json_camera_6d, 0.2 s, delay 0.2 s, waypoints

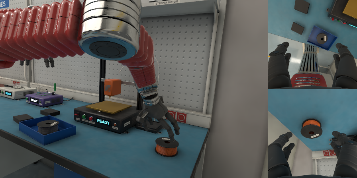R 110 166 717, 30 82 48, -70 -15 69, 112, tips 19 -64 146, 18 64 146, -18 64 147, -18 -64 146. L -489 -127 892, -6 99 15, 98 9 -20, 126, tips 18 74 147, 18 -74 147, -18 -74 147, -18 74 147. Camera 1226, 6 -99 -15
{"right": {"position": [0.110, 0.166, 0.717], "rotation": [-0.645, 0.545, -0.536, -0.704, -0.151, 0.694], "gripper": 0.112, "thumb": [0.019, -0.064, 0.146], "index": [0.018, 0.064, 0.146], "middle": [-0.018, 0.064, 0.147], "ring": [-0.018, -0.064, 0.146]}, "left": {"position": [-0.489, -0.127, 0.892], "rotation": [0.211, -0.138, 0.968, 0.976, 0.090, -0.200], "gripper": 0.126, "thumb": [0.018, 0.074, 0.147], "index": [0.018, -0.074, 0.147], "middle": [-0.018, -0.074, 0.147], "ring": [-0.018, 0.074, 0.147]}}

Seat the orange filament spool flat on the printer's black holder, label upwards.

{"right": {"position": [0.116, 0.178, 0.723], "rotation": [-0.637, 0.552, -0.538, -0.712, -0.153, 0.685], "gripper": 0.112, "thumb": [0.019, -0.065, 0.147], "index": [0.018, 0.065, 0.146], "middle": [-0.018, 0.064, 0.147], "ring": [-0.018, -0.065, 0.146]}, "left": {"position": [-0.489, -0.127, 0.893], "rotation": [0.211, -0.138, 0.968, 0.976, 0.090, -0.200], "gripper": 0.126, "thumb": [0.018, 0.074, 0.147], "index": [0.018, -0.074, 0.147], "middle": [-0.018, -0.074, 0.147], "ring": [-0.018, 0.074, 0.147]}}
